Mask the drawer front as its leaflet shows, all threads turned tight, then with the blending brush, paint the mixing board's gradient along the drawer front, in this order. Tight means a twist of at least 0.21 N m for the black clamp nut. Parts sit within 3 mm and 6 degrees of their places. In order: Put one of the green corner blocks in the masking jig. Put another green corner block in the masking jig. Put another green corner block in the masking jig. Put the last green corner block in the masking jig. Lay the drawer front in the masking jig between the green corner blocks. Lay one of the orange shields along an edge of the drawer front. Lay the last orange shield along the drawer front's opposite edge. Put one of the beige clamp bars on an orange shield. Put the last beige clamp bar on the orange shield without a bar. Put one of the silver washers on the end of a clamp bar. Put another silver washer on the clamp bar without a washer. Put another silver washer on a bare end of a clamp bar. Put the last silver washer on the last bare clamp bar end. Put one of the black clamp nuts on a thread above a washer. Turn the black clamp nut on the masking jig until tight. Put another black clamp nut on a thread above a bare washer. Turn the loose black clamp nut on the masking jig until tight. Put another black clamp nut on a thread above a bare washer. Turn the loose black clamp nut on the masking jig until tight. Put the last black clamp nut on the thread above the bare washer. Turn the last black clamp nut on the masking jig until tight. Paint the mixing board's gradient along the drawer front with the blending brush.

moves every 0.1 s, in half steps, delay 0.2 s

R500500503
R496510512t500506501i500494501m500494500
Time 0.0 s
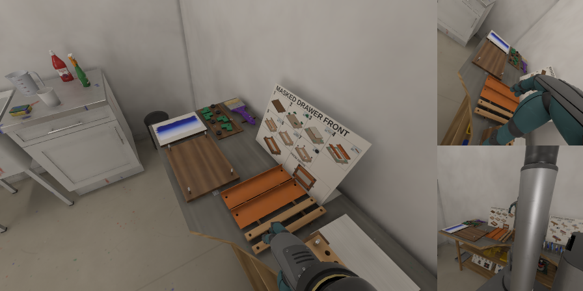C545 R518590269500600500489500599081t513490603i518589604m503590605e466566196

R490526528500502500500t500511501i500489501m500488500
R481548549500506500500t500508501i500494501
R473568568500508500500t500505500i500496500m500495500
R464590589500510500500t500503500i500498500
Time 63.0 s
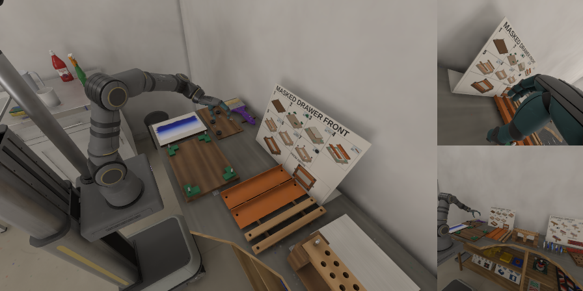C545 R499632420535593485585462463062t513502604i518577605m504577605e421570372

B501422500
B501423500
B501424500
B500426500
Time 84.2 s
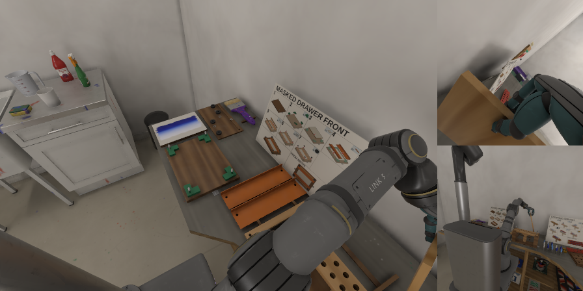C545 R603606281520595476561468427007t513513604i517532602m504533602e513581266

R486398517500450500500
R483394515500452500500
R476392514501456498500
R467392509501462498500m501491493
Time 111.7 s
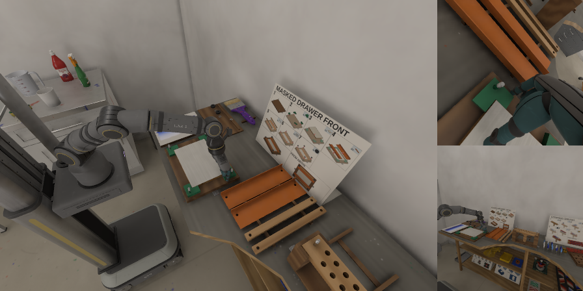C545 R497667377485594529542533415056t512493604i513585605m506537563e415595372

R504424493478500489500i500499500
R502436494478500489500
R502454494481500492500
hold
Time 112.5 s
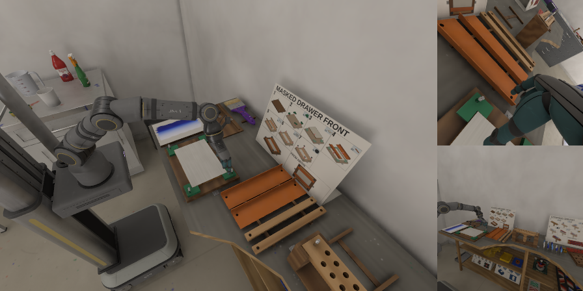C545 R498652374492599515544517412056t512493604i513585605m506537563e411589376

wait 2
Ri501501500m499500507
Rt500498500i503502500m498508525
Rt500497499i504503499m498532539
Rm499545535
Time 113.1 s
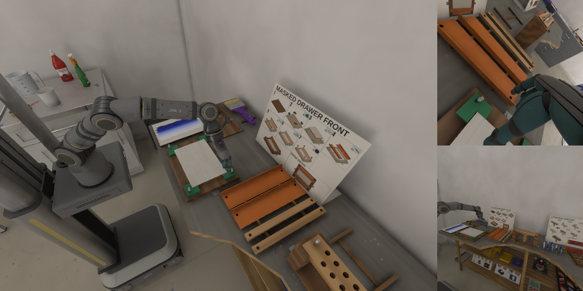C545 R498652374493599514544516411056t512493604i514586605m505537567e411589376

Ri502501500m500543519
Rm500527504
Rm500513499
hold
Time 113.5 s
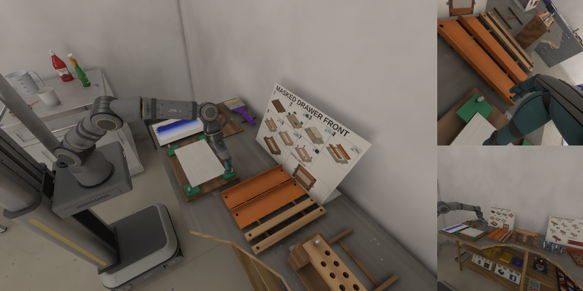C545 R498652374493599514544516411081t512490603i517587605m504581606e411589376

hold
hold
R493500518t500504501i500499500m500499500
R486498540t501508502i500497501m500498500
R474496569t501503501i500499500
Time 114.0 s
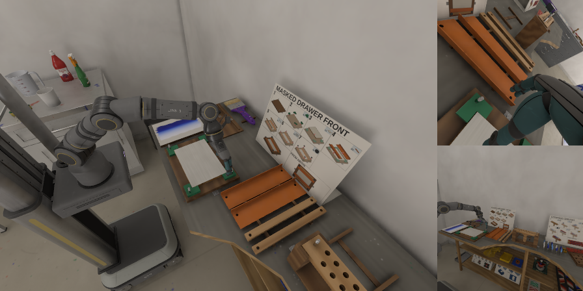C545 R498652374493599514544516411081t512490603i518589604m503589605e411589376

R464496592i500498500m500497500
R455494618t500498500i500499500m500498500e481478536
R447494638e480480543
R444492648e482484547
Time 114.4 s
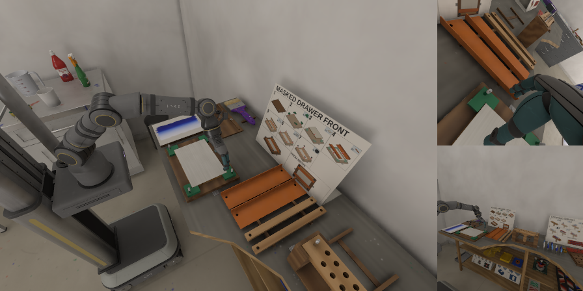C545 R495651382493599514544516411080t513494605i518586605m503587605e409587379

R443492649e485490550
R448492636
R454494620
R464496595
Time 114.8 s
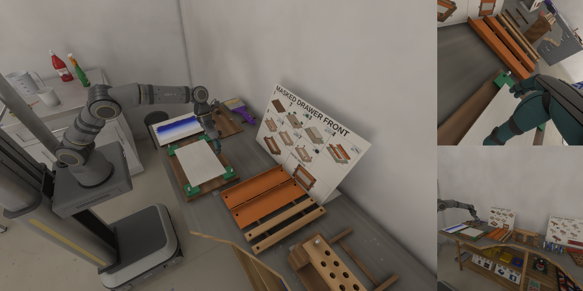C545 R487650402493599514544516411080t513493604i518586605m503586605e406584386

R473498571
R483498543500498500500
hold
hold
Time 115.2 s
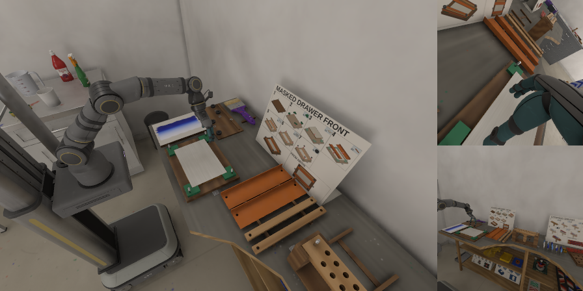C545 R480650419493599514544516411080t513493604i518586605m503586605e405584392

R499498502500500500500
hold
hold
R500500500
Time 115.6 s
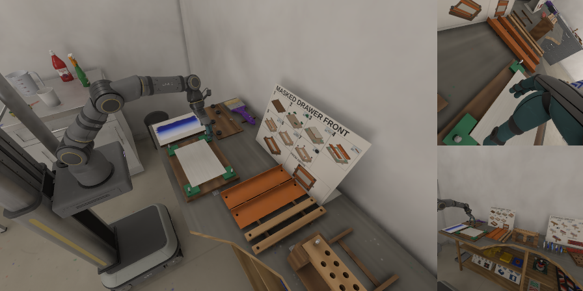C545 R479649421493599514544516412080t513493604i518586605m503586605e405584393

B501496500
B502488500
B503478500
B505468499
B506459499
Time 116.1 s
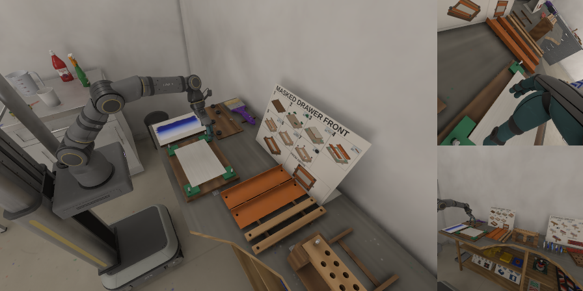C545 R481649420493599514544515412080t513493604i518586605m503586605e406584392

B508452499
B509445499
B510439499
B510434499
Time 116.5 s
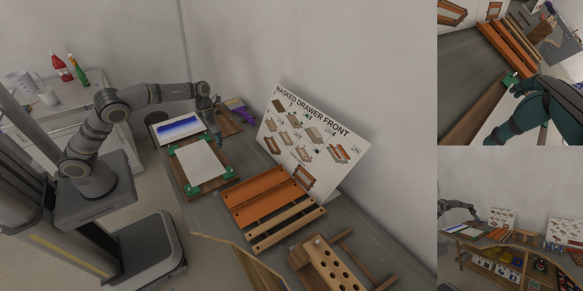C545 R491649405493599514544516411080t513493604i518586605m503586605e415585379

B511430499
B511428499
B511426499
B511426499
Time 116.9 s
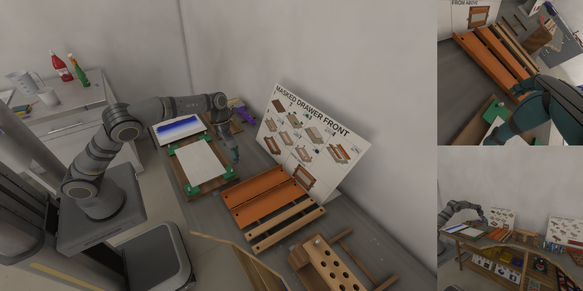C545 R507649382493599514544516411080t513493604i518586605m503586605e431584357

B512427499
B511430499
B510434499
B509440499
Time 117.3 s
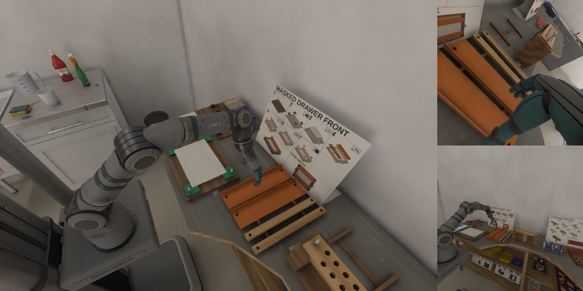C545 R525650357493599514543516411080t513493604i518586605m503586605e448584332

B509446500
B508452500
B507460499
B505468499
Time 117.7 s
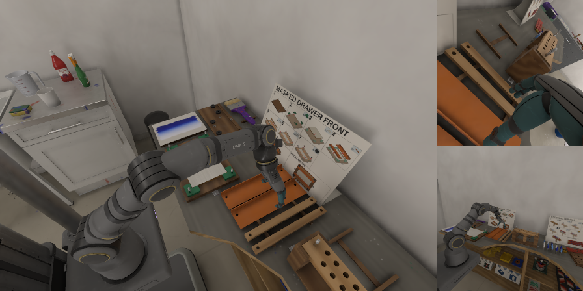C545 R539650337493599514543516411080t513493604i518586605m503586605e463584311

B503478500
B502487500
hold
hold
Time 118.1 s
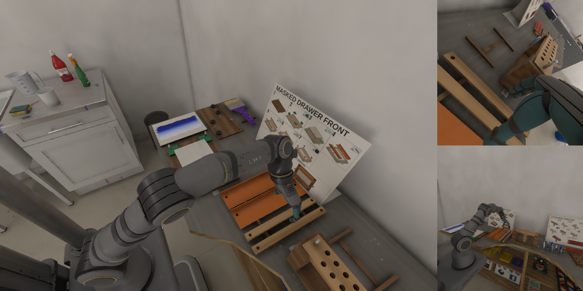C545 R546650326493599514543516411080t513493604i518586605m503586605e471585299

hold
hold
hold
R495504516
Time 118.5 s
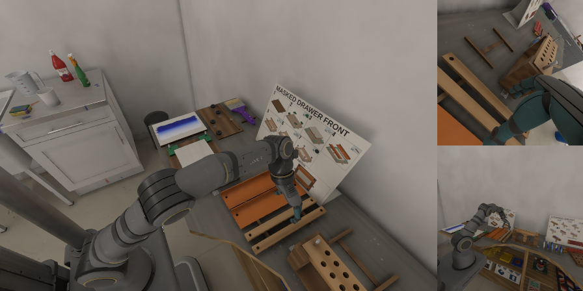C545 R546650326493599514543516411080t513493604i518586605m503586605e472584299

R488508537
R480516566
R473524587500498500500
R474544585
R477560572
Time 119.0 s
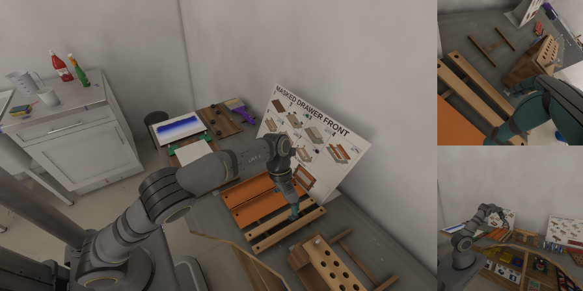C545 R545650330493599514543516411080t513493604i518586605m503586605e472585300

R486566545
R493558525
R498540509
hold
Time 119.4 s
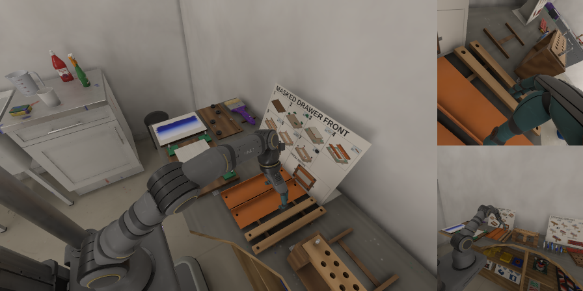C545 R541658342493599514544515411080t513493604i518586605m503586605e473589307

hold
hold
hold
hold
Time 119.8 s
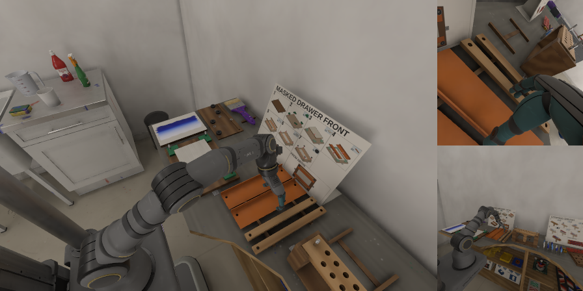C545 R541663343493599514544516411080t513493604i518586605m503586605e474591308

hold
hold
R500498497
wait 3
R501514498
R500530500
R500546500
R500550500
